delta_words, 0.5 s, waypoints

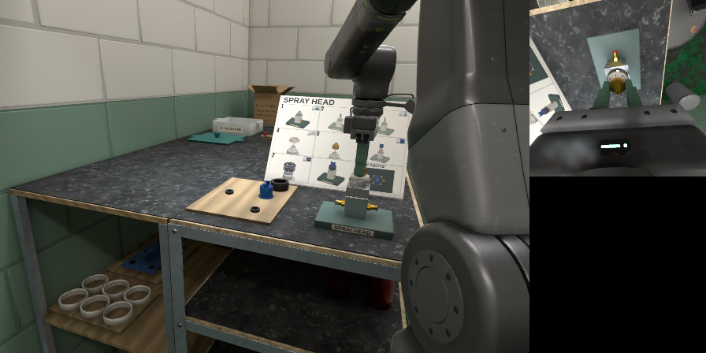R 223 192 708, 0 100 0, -38 0 -92, 27. Base. Camera 1237, 1 30 96, 100 -3 0

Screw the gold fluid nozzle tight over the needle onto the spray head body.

R right 1 cw 49 close 27 B500500500
